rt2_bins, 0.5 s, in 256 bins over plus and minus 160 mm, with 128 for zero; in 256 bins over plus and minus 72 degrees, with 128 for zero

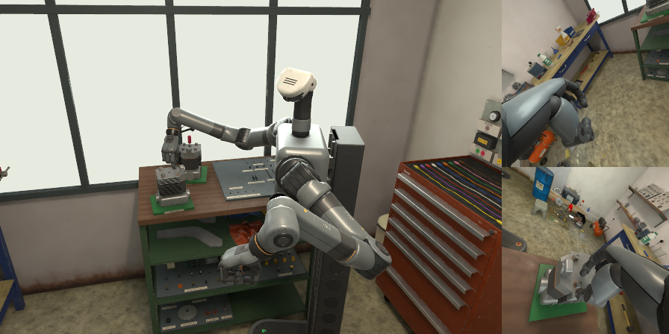R 609 -354 194, 0 -1 -100, 12 99 -1, 13, tips 17 26 123, 25 67 125, 6 44 75, -13 40 67. L 218 511 284, 0 0 -100, -98 19 0, 10, tips 18 -28 107, 26 -65 109, 6 -44 75, -13 -40 67. Camera 152 1247 957, 5 -90 -43, -100 -6 2

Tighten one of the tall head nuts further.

0 128 128 125 128 128 132 222 128 130 128 128 127 128 128 128 128 128 128 128 128 128 128 128 128 128 228 128 128 128 128 128 128 128 128 128 128 128 128
